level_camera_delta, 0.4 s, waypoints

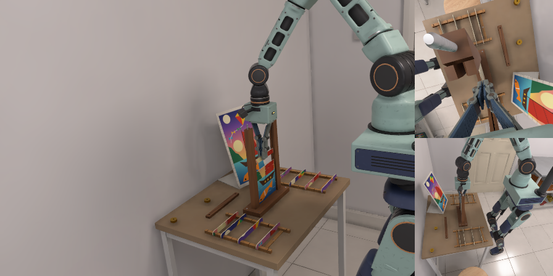R 132 509 1282, -3 100 2, -79 -3 61, 1. Base. Camera 703, -4 32 95, 99 12 0

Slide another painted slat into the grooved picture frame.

R500526500501500500510 B500500500
